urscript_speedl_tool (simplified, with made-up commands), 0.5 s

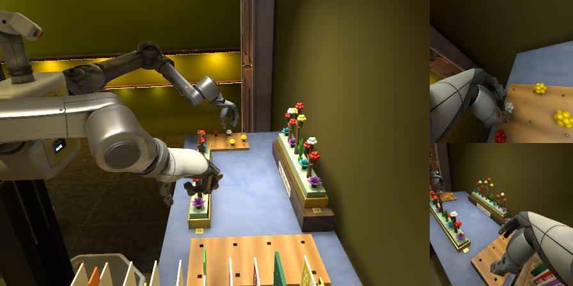R -73 356 532, -6 94 33, 91 -8 40, 69, tips 12 9 134, 26 93 136, 7 93 135, -11 43 71. L 42 532 1337, 0 100 0, -73 0 -68, 36, tips 14 -25 134, 26 -77 136, 6 -77 135, -11 -43 71. Base. Camera 586, -2 42 91, 100 5 0

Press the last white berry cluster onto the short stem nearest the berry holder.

right: speedl(in_tool([0.000, 0.000, 0.000, 0.00, 0.00, 0.00]), a=5)
right: rq_move(86)
right: set_thumb([0.000, 0.000, 0.000])
right: set_index([0.000, 0.000, 0.000])
right: set_middle([0.000, 0.000, 0.000])
right: set_ring([0.000, 0.000, 0.000])
left: speedl(in_tool([0.000, 0.001, 0.025, 0.00, 0.00, -0.04]), a=5)
left: rq_move(166)
left: set_thumb([0.000, 0.000, 0.000])
left: set_index([0.000, 0.000, 0.000])
left: set_middle([0.000, 0.000, 0.000])
left: set_ring([0.000, 0.000, 0.000])
set_base([0.000, 0.000, 0.000])
